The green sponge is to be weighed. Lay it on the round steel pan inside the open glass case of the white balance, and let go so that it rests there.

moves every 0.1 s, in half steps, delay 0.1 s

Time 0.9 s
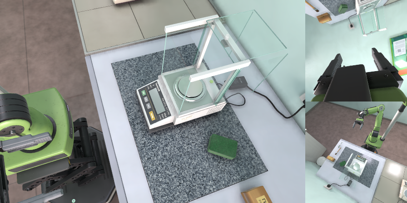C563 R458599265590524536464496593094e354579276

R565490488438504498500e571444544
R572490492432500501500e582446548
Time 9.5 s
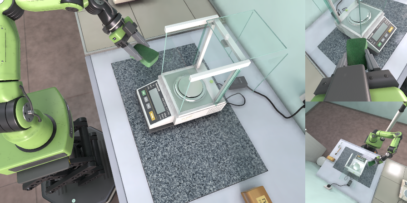C563 R496651378565569468456500410052e398600376

R585500489502518501500
R569500473502518501500
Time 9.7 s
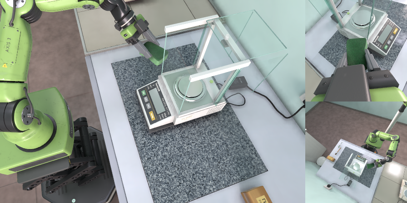C563 R505651378562569464450500414052e409602375

R544498472502514499500
R525498482501510498500
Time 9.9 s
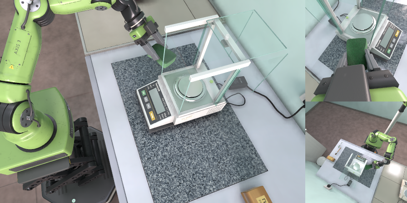C563 R510652375560570460445500417052e416603374

hold
hold
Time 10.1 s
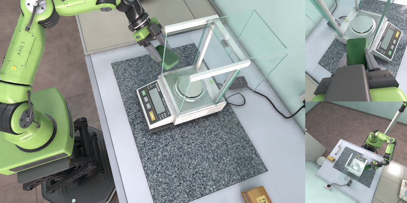C563 R512652374559569459443500418052e418604374

hold
hold
hold
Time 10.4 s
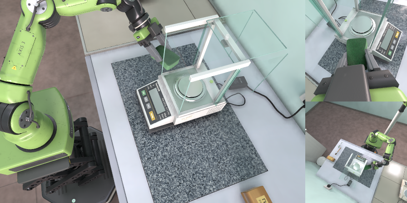C563 R512652374560569459443500418052e418604374

R508498494502502501500
R518498488502506501500
R533498478500512500500
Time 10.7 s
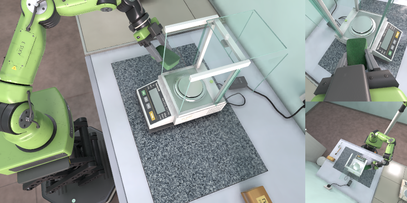C563 R513652374559570459442501419052e420604373

R545496469500518500500
R554496458500522500500
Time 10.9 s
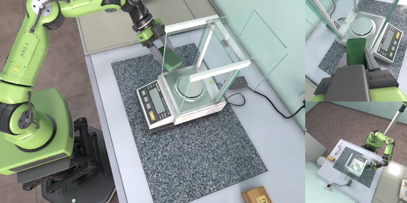C563 R517652372557569456438500421052e427606371

R556496451500524500500
R552498443500526500500
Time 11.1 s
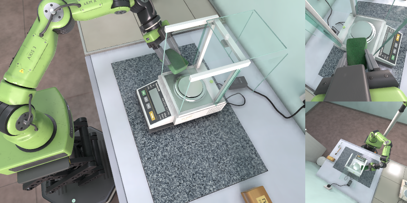C563 R522651368553569451432500427052e436608367

R549498440500526500500
R540498440500522500500
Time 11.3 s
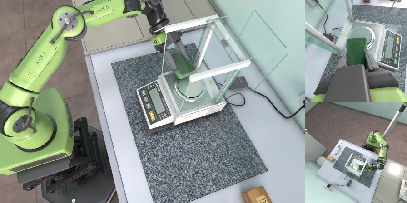C563 R528651362548569446425500434052e445612362

R532498442500520500500
R521498450500518500500
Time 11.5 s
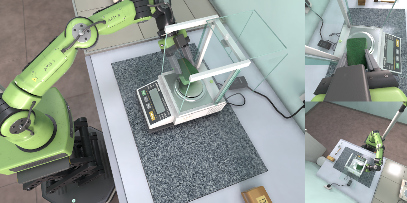C563 R532651356543570443420500440052e452616357

R515502458501514498500e550540457
R508508469501510498500e532530473
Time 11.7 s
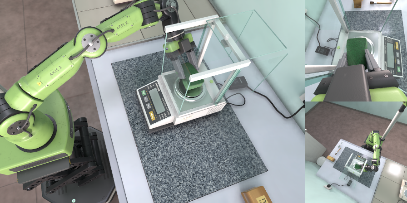C563 R534651351539570440417500445052e457620352

R504514476500508500500e514524487
R500514484e505510497
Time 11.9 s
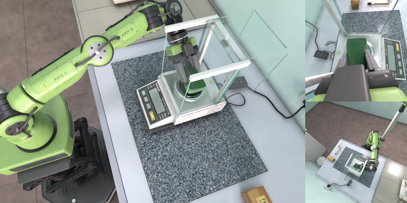C563 R535653349538569439415500448052e459622350

R501514490500502500500e498502501
R498510493e497500503
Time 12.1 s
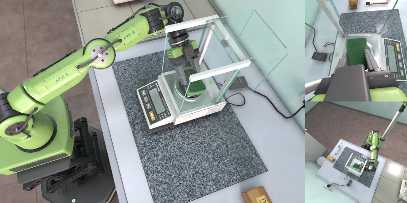C563 R536655347537570438414500449052e459622351

R497506495e497500503
Re499502502
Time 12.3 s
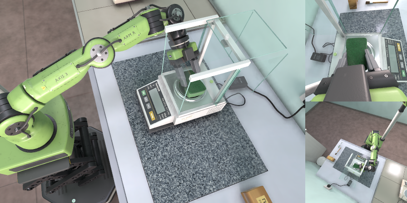C563 R536656347537569438414500449052e458622351

hold
hold
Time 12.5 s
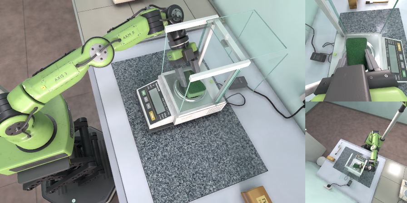C563 R536656347537569438414500449052e458622351

R497500497500500500526
hold
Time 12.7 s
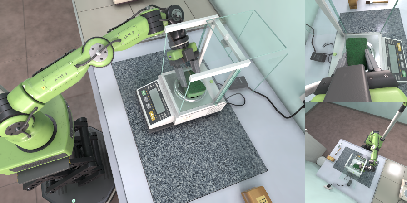C563 R536656347537569438414500449052e458622351

hold
hold
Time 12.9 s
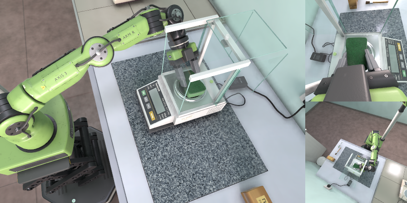C563 R536656347537569438414500449053e458622351

hold
hold
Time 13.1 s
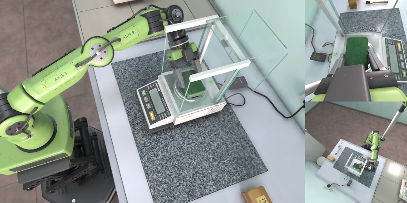C563 R536656347537569438414500449078e458622351

R497496497502500501500
R492494506
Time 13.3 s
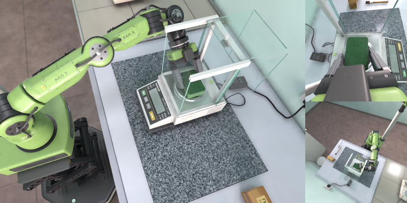C563 R536656347537570438414500449078e458622351

R484492521504498501500
R472492544505496503500
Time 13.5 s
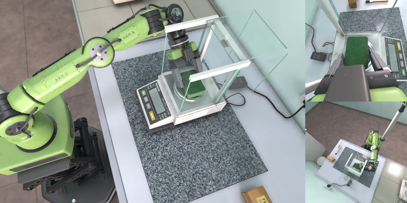C563 R535656350537570439414500449078e458622352

R460492566509492506500
R452498580509486506500e460480541
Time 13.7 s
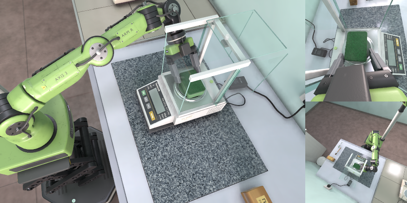C563 R531655356537573442415500447078e457623353

R448498588507480504500
R439492581505474503500
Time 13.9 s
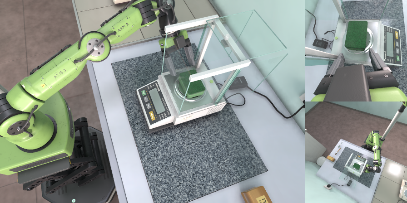C563 R525655368540575448421500439078e450618360

R435486566505470503500
R438476548503472503500
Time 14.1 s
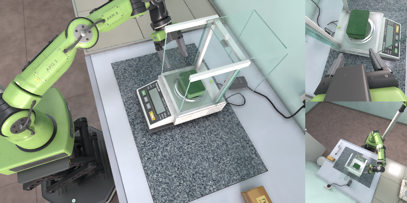C563 R520654374544576452426500433078e440611365

R448470534501476502500
R464474519502482501500
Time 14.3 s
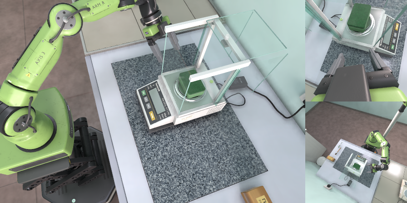C563 R513651378548577458434500425078e432605367

R477480510502488501500
R489488503
